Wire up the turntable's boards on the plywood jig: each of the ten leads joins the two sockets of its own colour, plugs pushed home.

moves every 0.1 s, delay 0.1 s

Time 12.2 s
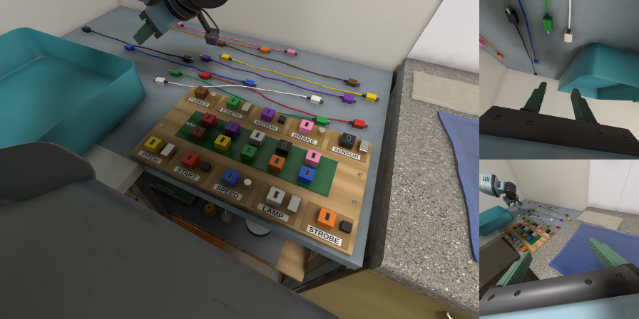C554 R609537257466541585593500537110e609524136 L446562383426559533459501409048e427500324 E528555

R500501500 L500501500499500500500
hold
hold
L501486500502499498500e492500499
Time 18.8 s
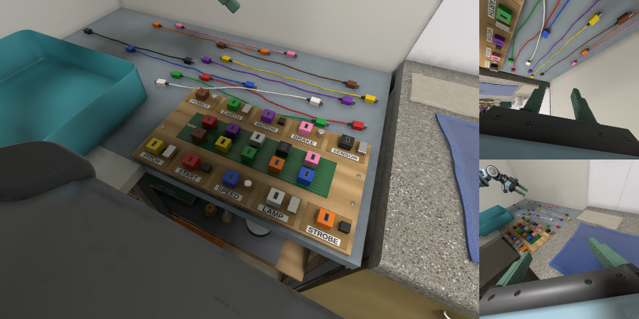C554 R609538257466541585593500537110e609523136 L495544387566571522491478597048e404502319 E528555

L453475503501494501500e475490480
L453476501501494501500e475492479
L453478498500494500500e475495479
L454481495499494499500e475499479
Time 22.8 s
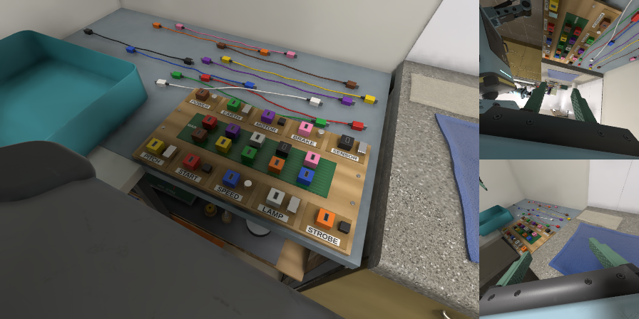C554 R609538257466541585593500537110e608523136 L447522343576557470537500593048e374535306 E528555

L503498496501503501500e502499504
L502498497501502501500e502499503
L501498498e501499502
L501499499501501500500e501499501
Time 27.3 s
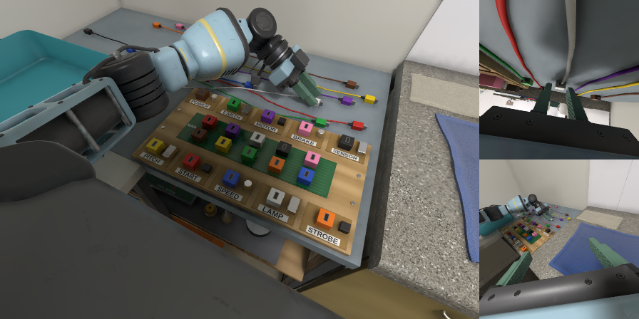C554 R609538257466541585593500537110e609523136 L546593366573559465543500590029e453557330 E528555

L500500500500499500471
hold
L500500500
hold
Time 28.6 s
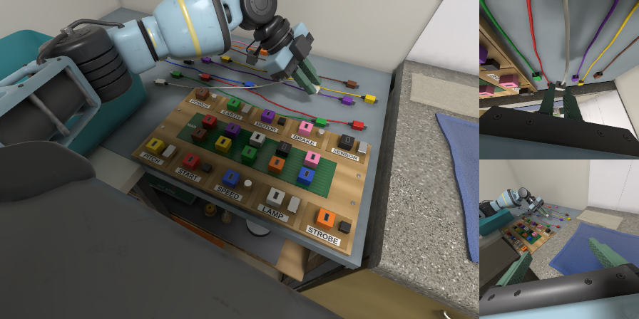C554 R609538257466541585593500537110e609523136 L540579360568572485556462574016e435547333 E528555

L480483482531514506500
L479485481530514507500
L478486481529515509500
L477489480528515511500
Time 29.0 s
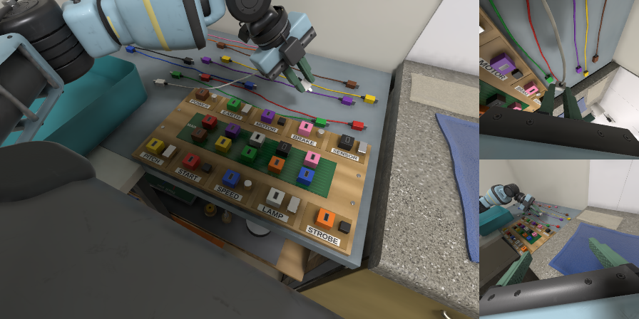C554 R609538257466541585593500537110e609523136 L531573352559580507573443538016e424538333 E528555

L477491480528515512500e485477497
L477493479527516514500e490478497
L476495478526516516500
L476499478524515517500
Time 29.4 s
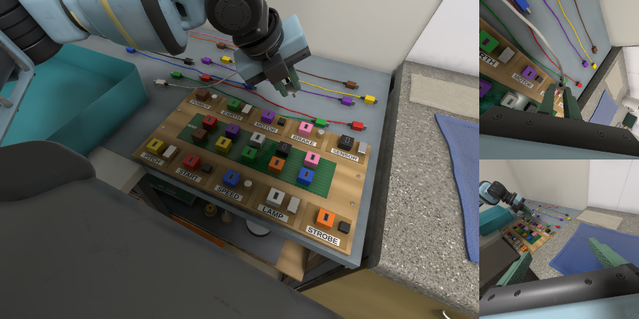C554 R609539257466541585593500537110e609523136 L522570344548584525587450501016e420532332 E528555

L476502479524515519500
L478506479523515520500
L480510480520515520500e510487500
L483515482515512517500
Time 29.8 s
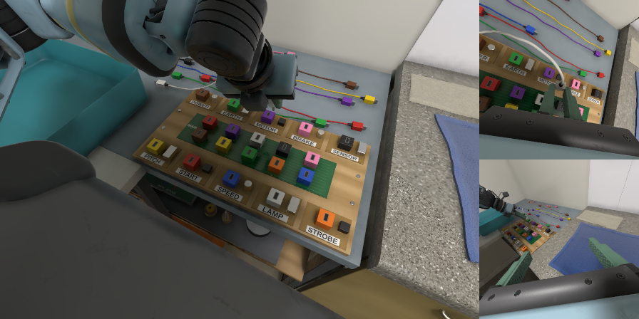C554 R609538257466541585593500538110e609523136 L511572334531582547592486464016e422525331 E528555

L487518485510508512500
L492515490505504506500
L496512495
L498506498500500501500
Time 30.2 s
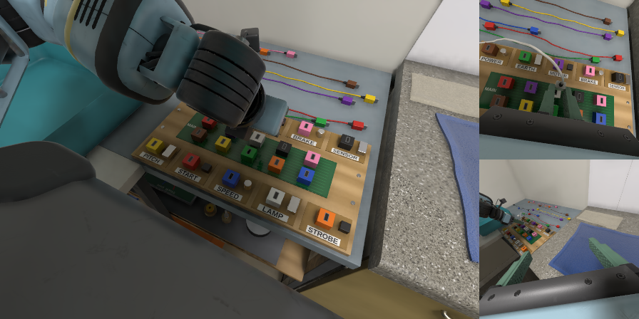C554 R609538257466541585593500537110e608523136 L507578329526581553590500457016e424525332 E528555

hold
hold
hold
L500502500
L500505500499499499500
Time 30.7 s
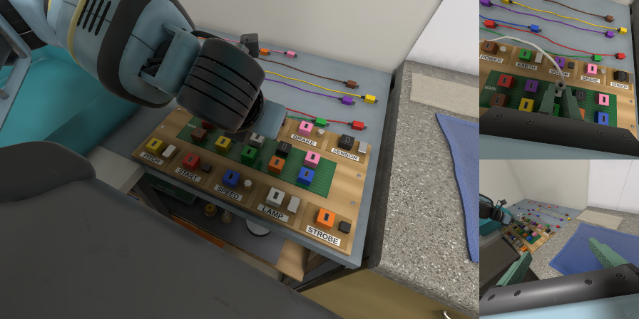C554 R609538257466541585593500537110e609523136 L507579329525581553590501456016e425525332 E528555

L499508499
L499509499
L499509499499500500500
L499508499
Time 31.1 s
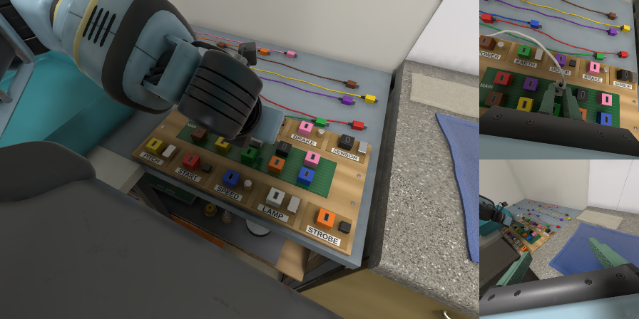C554 R609538257466541585593500537110e609523136 L507583328525582552590499457016e424528332 E528555

L500508500
L500509500e502500500
L501510500499500500500e503503500
L501514500497500501500e503506500
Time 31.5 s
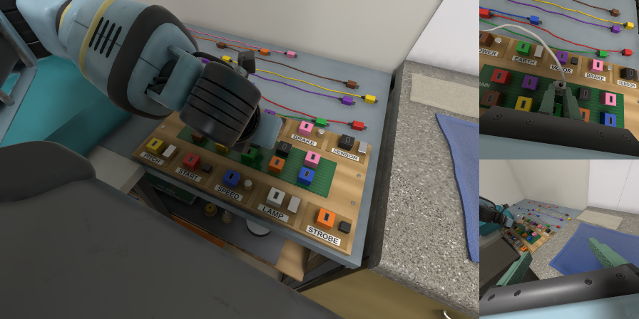C554 R609538257466541585593500537110e609523137 L506585329525581553591499458016e425529333 E528555

L501516500
L501516500
L501513500497500501500
hold
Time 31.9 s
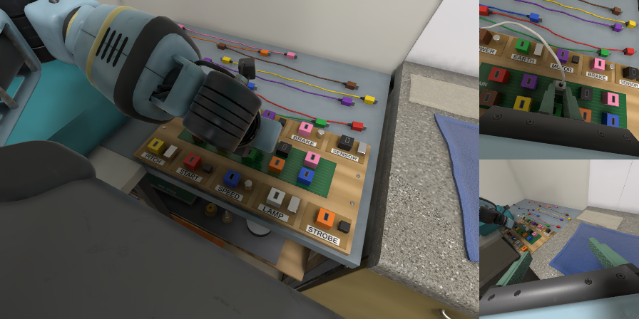C554 R609539257466541585593500537110e609523137 L507587329525581553591499458016e425530333 E528555

hold
L501514500
L501515500
L501515500495501502500
L501516500
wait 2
L501511500497500501500
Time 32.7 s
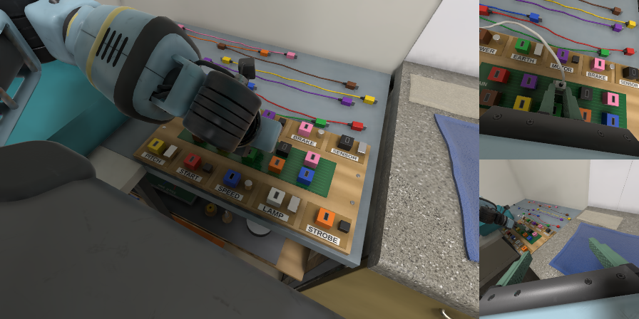C554 R609539257466541585593500537110e609523137 L507587329525581553591499458016e425531333 E528555

L501506500499500501500
L501503500
L501502500498501501512
L501501500
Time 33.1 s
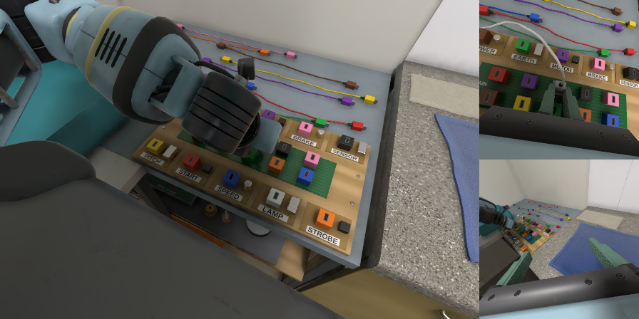C554 R609539257466541585593500537110e609523136 L506587328525581553591499458018e425530333 E528555

hold
hold
L500498501
L501487504496500502500
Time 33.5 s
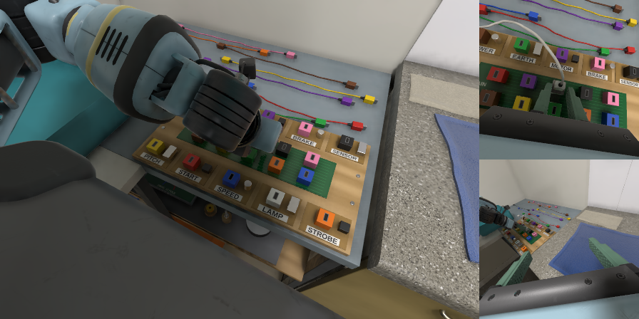C554 R609538257466541585593500537110e609523136 L507587328525582552591499458028e425530333 E528555

L501473507490501506500
L501459510484505510500
L501449513479509513500
L499446515477513516500
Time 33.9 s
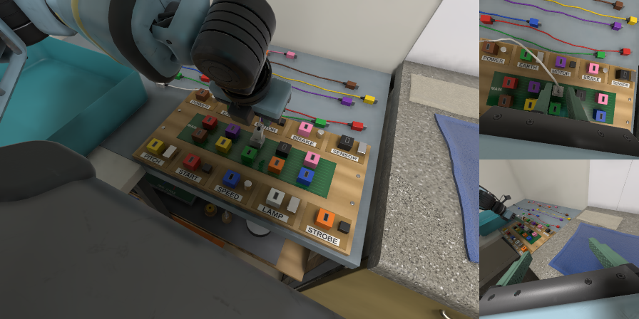C554 R609539257466541585593500537110e609523136 L507571333516594531587501451028e423521331 E528555

L497449516478516518500
L491453523487518521500
L483459530499519523519e524470492
L472478537511521522500e506474491
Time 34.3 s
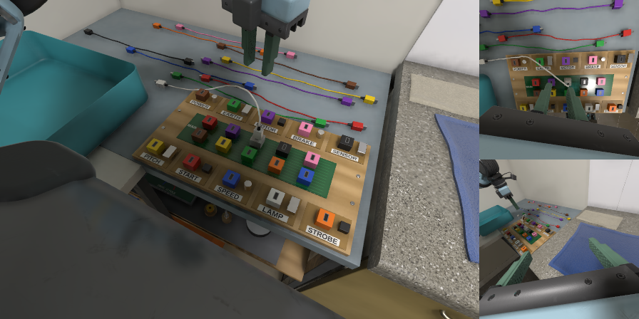C554 R609538257466541585593500537110e608523136 L503550343493599511570513430037e432510329 E528555

L463501542519522519500e486490495
L460523541521520516500
L464535533521516513500
L475534521515510509500
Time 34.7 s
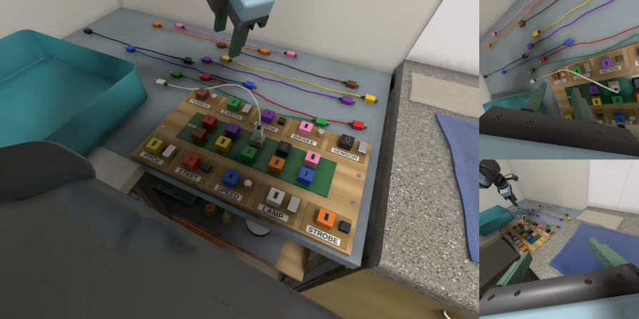C554 R609538257466541585593500537110e609523136 L488556358478588542541548422047e424510328 E528555

L486524511508504504500
L494513505504501501500
L497505502
hold
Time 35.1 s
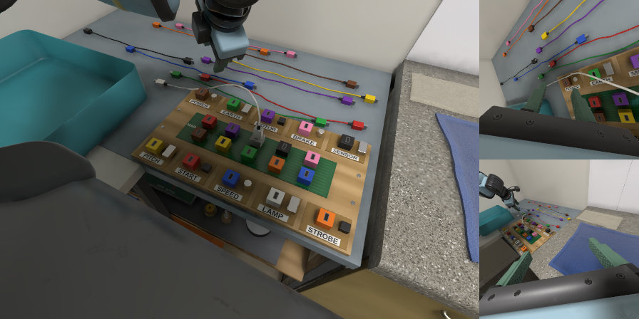C554 R609538257466541585593500537110e608523136 L483563362476583550536555425047e420514329 E528555

hold
hold
B493501503
B480503509
B468505514
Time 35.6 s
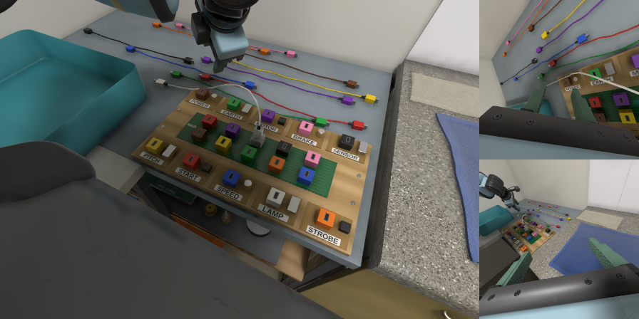C555 R609538257466541584593500538110e607523135 L483563361476583550536555425047e418514326 E528555

L497498496500500500500 B467505514
B477503509
hold
hold
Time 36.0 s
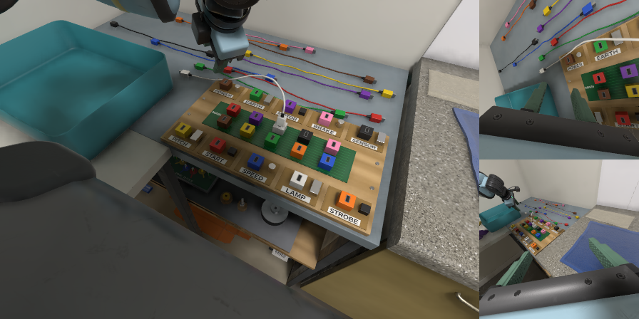C554 R609537257466541585593499537110e610523137 L484563362476583550536555425047e422514330 E528555

hold
hold
hold
hold
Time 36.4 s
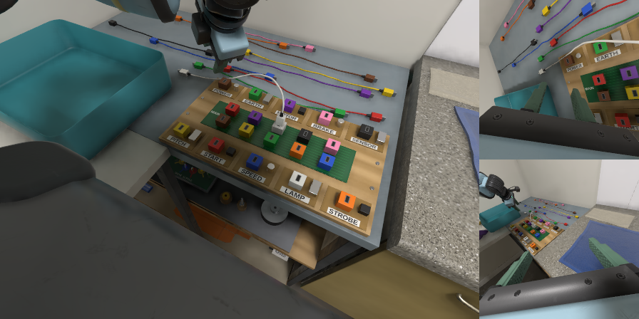C554 R609538257466541585593500537110e609523136 L483563362476583550536555425047e421514329 E528555

L501500501
hold
hold
hold
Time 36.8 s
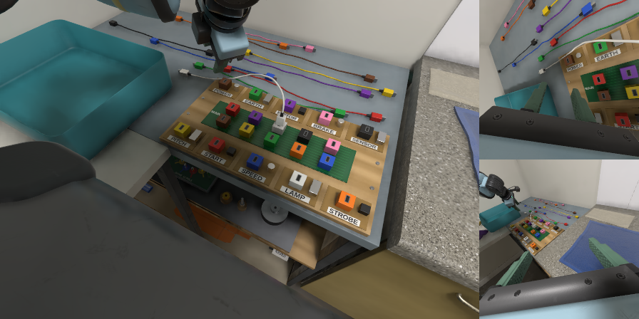C554 R609538257466541585593500537110e608523136 L483563362476583549536555425047e421514329 E528555

L496500505499501502500
L492500512498503506500
L485502521495507514500
L480506529492511522500
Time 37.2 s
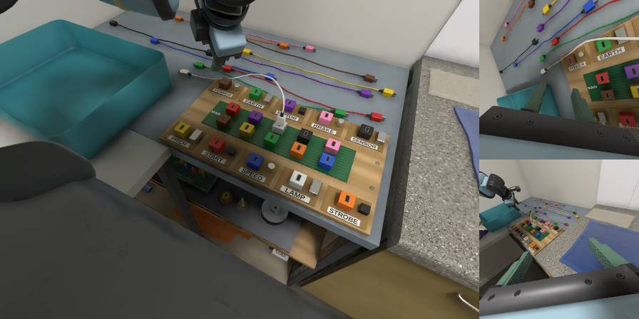C554 R609538257466541585593500537110e608523136 L482563364474583549532555423047e420514329 E528555

L478509532490513526500
L478511532488513528500
L478513532485513528500
L479516531483512527500e527506504
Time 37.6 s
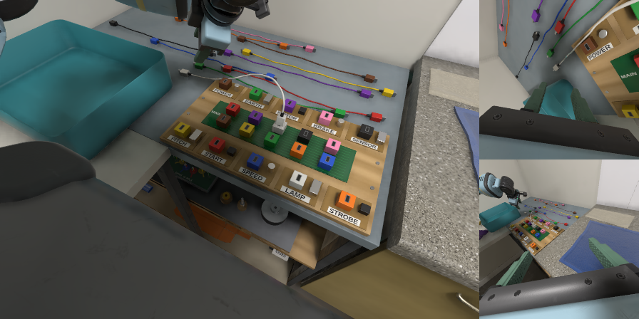C554 R609538257466541585593500537110e609523136 L472567377453577543498548412047e426515330 E528555

L480520529482511526500e530509504
L482522527482511525500
L485525522484509521500
L489525516487506516500
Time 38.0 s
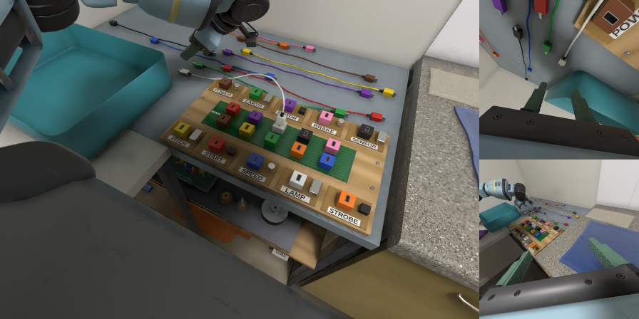C554 R609538257466541585593500537110e608523136 L463576391430564533467513406047e441522332 E528555

L495520509493503509500
L498513504
L500506501500501500500
hold
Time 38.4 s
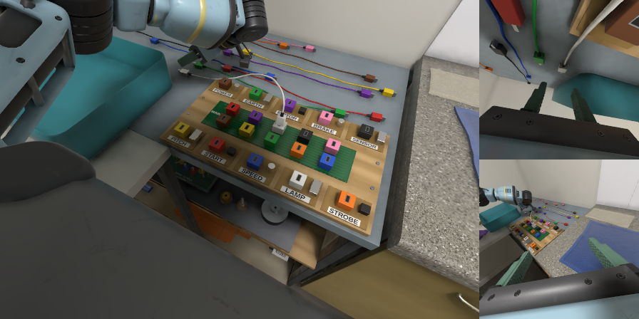C554 R609538257466541585593500537110e608523136 L460583394425558530463500407047e445527332 E528555

hold
L500500500
L499500500500500500483
L498503501
L497506501500501500500
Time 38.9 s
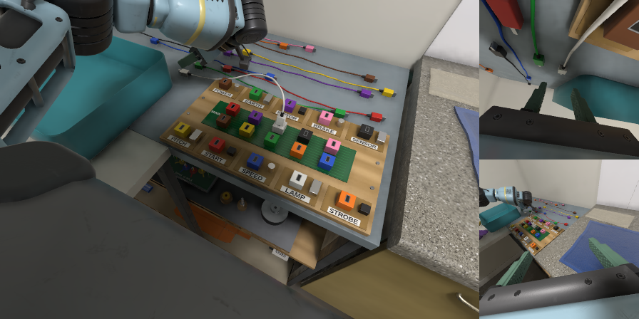C554 R609538257466541585593500537110e608523136 L460584394425559531462500407041e444527333 E528555

L495509502500503500500
L494511502500504500500
L494512502500503500500
L494513502500502500500
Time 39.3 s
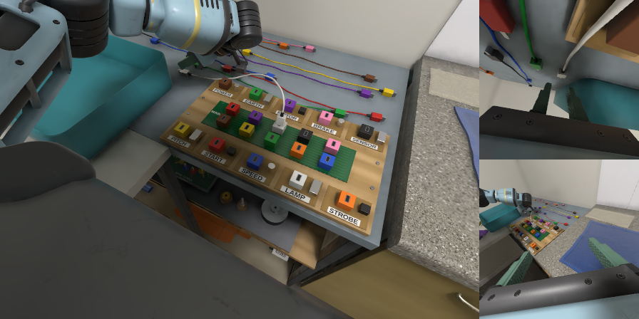C554 R609538257466541585593500537110e609523136 L458588395426559534458500409030e441528333 E528555

L496513502
L498513501500501500500
L499509500
L500505500
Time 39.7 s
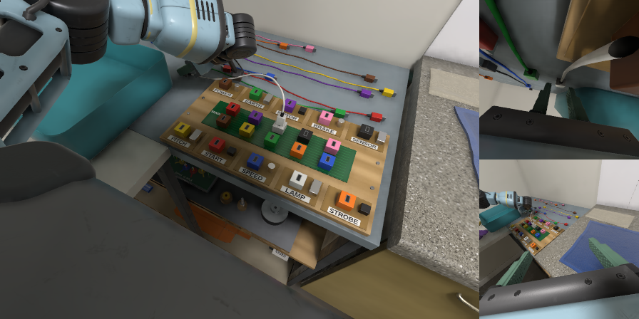C554 R609538257466541585593500537110e608523136 L456593396427559535457500410030e441531333 E528555

hold
hold
L500500500500500500469
hold
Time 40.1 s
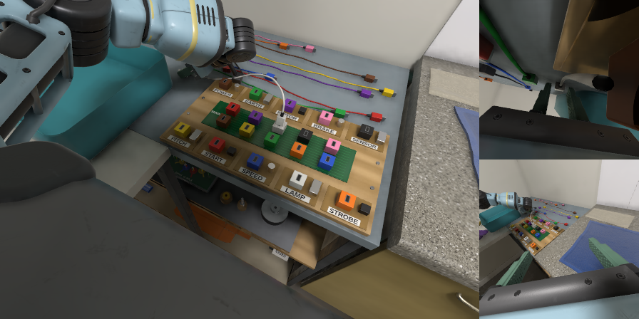C554 R609538257466541585593500537110e608523136 L456594396427558535457500410029e441531333 E528555

hold
hold
hold
hold
L501489498501500499500
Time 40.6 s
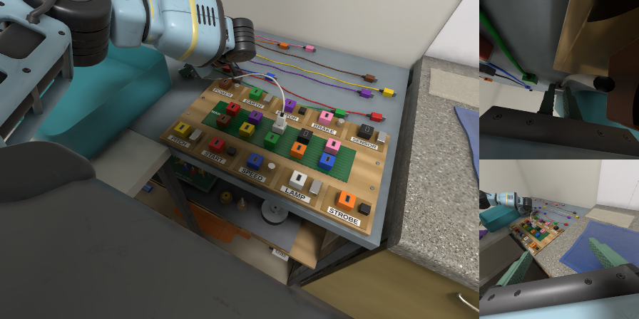C554 R609538257466541585593500537110e608523136 L456594396427558535457500410016e441531333 E528555

L504476494503499496500e492482499
Re500500500 L512462485508496489500e483471497
L519455474514493481500e476468495
L528458463517490475500e474473494
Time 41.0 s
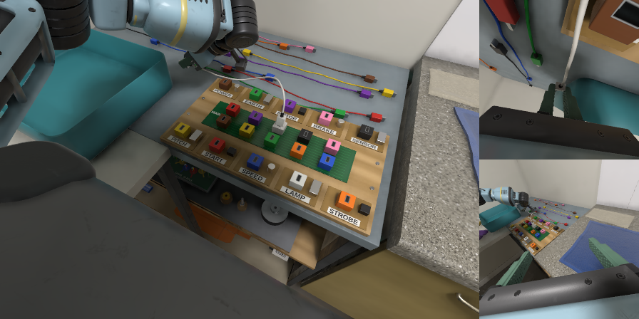C554 R609538257466541585593500537110e608523136 L460582391432563538461513409016e437525333 E528555

L533465455518488472500e477480494
L538473451517487470500e483483494
L540481449515486469500e493479493
L541487447513485468500e498482494
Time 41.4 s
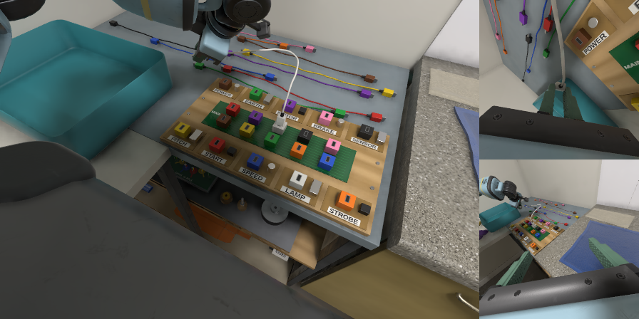C554 R609538257466541585593500537110e609523136 L477567369457577547495550414016e427512329 E528555

L542491445511485467500e501491497
L542495445508484467500e505498500
L542498445506484467500e511500501
L542502445504484467500e515502502
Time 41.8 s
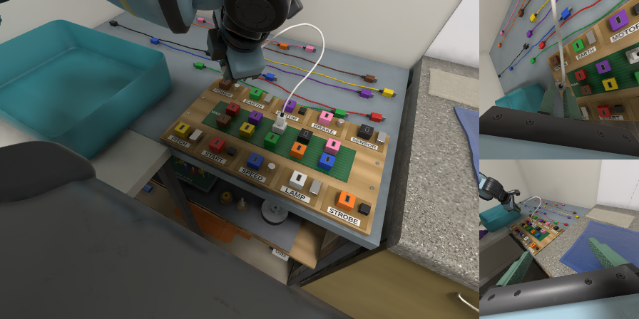C554 R609538257466541585593500537110e609523136 L493564349480583552535555424016e428510329 E528555

L542506444502483466500e520503502
L541509444499483466500e525505502
L541512444497484466500e530508502
L539517446496486469500
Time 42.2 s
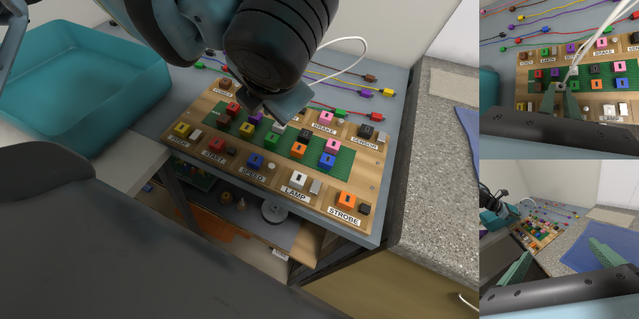C554 R609538257466541585593500537110e609523136 L510566326508584553574531440016e436510329 E528555

L535521449495488473500
L526523459496492482500
L516522471497496491500
L508518484
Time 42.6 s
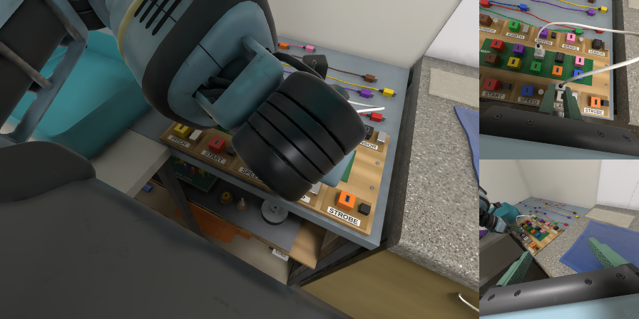C554 R609538257466541585593500537110e608523136 L524576305527581552588501453016e455519329 E528555

L503512492
L501506497500500499500
L500502499
L500500500500500500500
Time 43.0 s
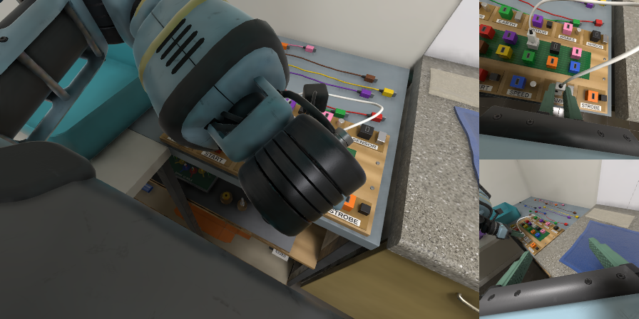C554 R609538257466541585593500537110e609523136 L525580303528581552588499453016e458521329 E528555

hold
L500500500
hold
hold
L499503501e499498500
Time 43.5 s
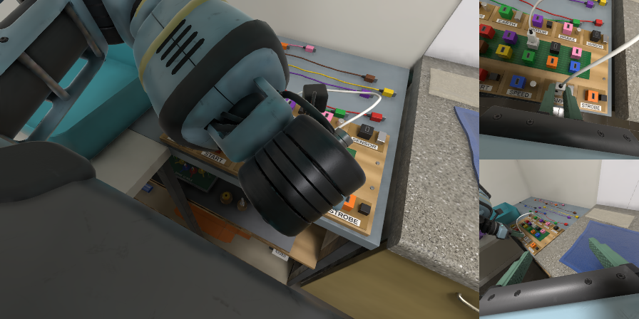C554 R609538257466541585593500537110e609523136 L525580303528581552588500453016e458521329 E528555

L499505501499499501500
L500507501498499501500
L500509500
L500509500499500500500
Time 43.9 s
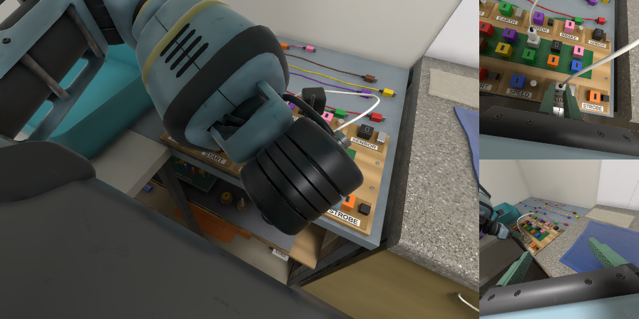C554 R609538257466541585593500537110e609523136 L525582303527582550589500454016e458522329 E528555

L500509500499500500500
L500510500
L499513500498500501500
L500515500
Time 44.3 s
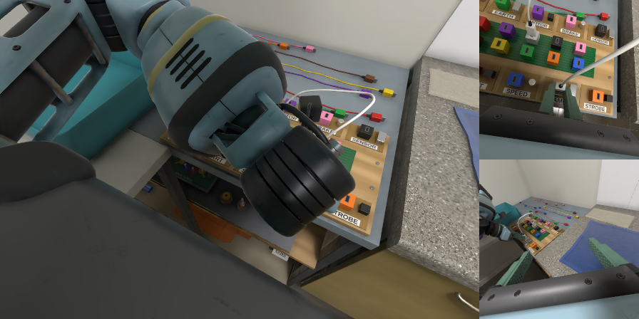C554 R609538257466541585593500537110e609523137 L525585304527582551589499454016e458525330 E528555

L500516500497500502500
hold
L500512500497500502500
hold
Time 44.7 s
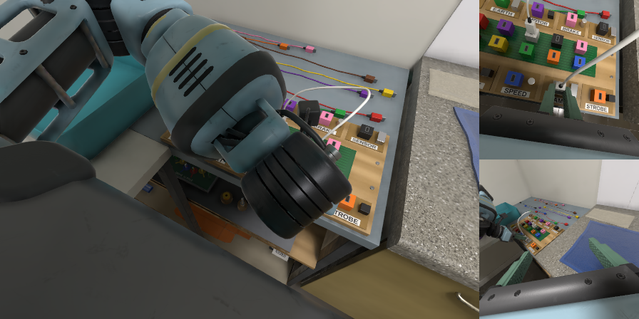C554 R609538257466541585593500537110e609523137 L525586304527582550589499454016e458526330 E528555

hold
hold
hold
hold
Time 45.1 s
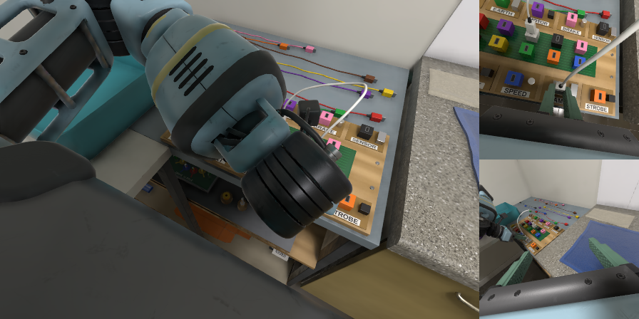C554 R609538257466541585593500537110e609523137 L525586304527582550589499454016e458526330 E528555

hold
hold
hold
hold
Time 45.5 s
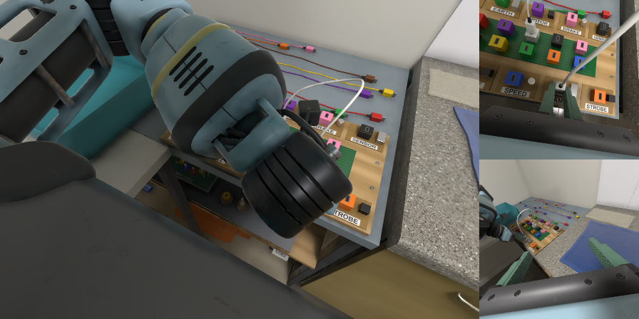C554 R609538257466541585593500537110e609523137 L525586304527582550589499454016e458526330 E528555

hold
hold
hold
hold
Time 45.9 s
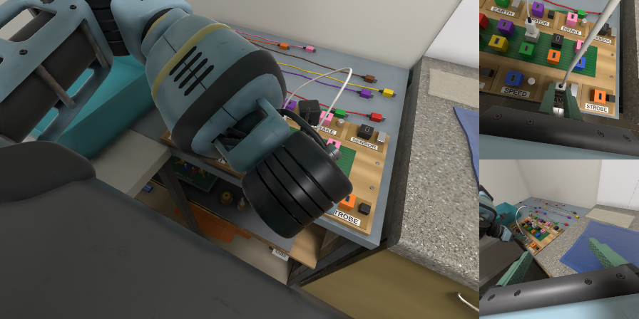C554 R609538257466541585593500537110e609523137 L525586304527582550589499454016e458526330 E528555

hold
hold
hold
hold
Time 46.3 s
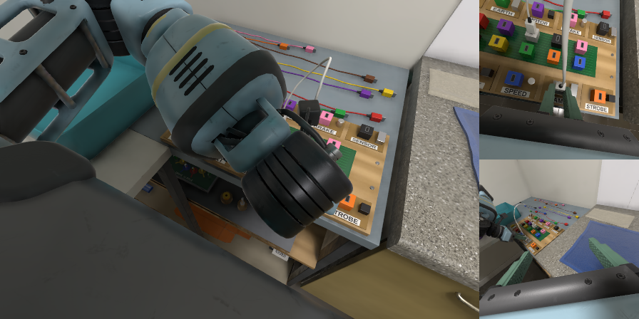C554 R609538257466541585593500537110e609523137 L525586304527582550589499454016e458526330 E528555

hold
hold
hold
hold
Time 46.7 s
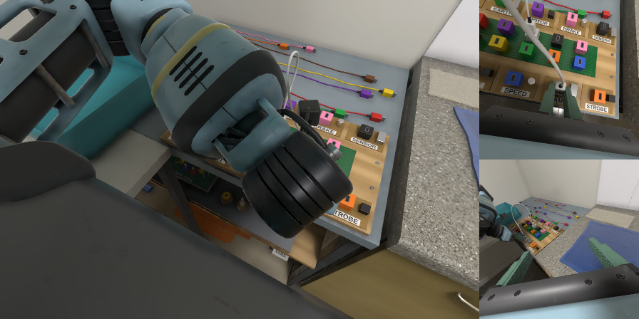C554 R609538257466541585593500537110e609523137 L525586304527582550589499454016e458525330 E528555

hold
hold
hold
hold
